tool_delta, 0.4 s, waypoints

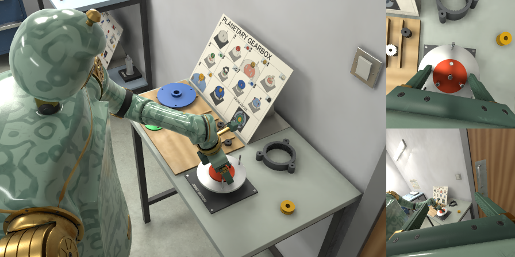R 140 549 267, 32 7 94, 94 6 -33, 110. L 95 992 874, 33 93 14, 36 2 -93, 89. Base. Camera 1867, 0 69 73, 100 0 0

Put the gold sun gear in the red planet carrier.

R500500500 L509497477500500499501 B500500500
